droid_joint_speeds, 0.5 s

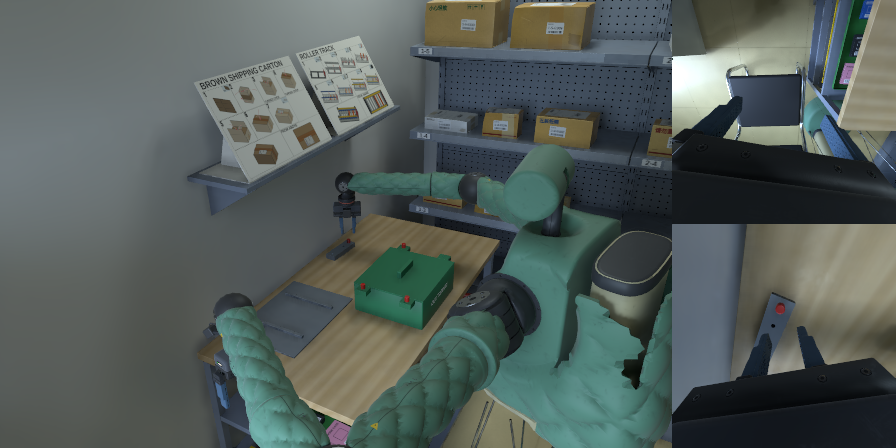R joints 84 34 -86 61 85 -87 75, 1009 -315 91, 0 0 -100, -74 -67 0, 37. L joints 60 104 -58 126 97 -88 24, 473 606 223, 0 0 -100, 0 -100 0, 110. Torso joints 630. Base. Camera -370 1120 1103, 64 -63 -44, -72 -69 -5

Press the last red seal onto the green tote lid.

[-0.01, -0.02, -0.03, -0.08, 0.01, 0.05, -0.05, 0.66, 0.00, 0.00, -0.01, 0.00, -0.01, 0.01, 0.00, 0.00, 0.004, 0.000, 0.000, 0.000]
